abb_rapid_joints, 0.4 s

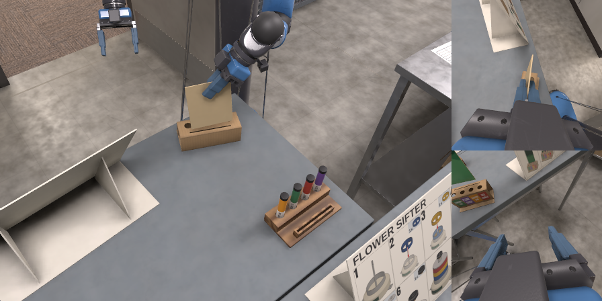R joints 17 -25 136 33 -79 -46, 395 -189 1042, 60 37 -70, 53 -85 0, 88. L joints 11 8 121 37 -104 -46, 519 166 1113, 40 -52 -76, -80 -60 -1, 6. Torso joints 804. Base. Camera 1242 495 1853, -59 -22 -78, -38 92 2
T_ROB_R: MoveAbsJ [17.4,-25.4,135.7,33.1,-78.8,-46.4], vmax, fine, tool0;
T_ROB_R: g_MoveTo 87.8;
T_ROB_L: MoveAbsJ [10.7,7.7,120.9,36.9,-104.0,-46.5], vmax, fine, tool0;
T_ROB_L: g_MoveTo 6.1;
Set_torso [803.9];
Set_base [0.0,0.0,0.0];

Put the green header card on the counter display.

T_ROB_L: MoveAbsJ [10.8,6.8,119.0,37.6,-101.5,-47.7], vmax, fine, tool0;
T_ROB_L: g_MoveTo 5.5;
Set_base [0.1,-0.1,0.0];
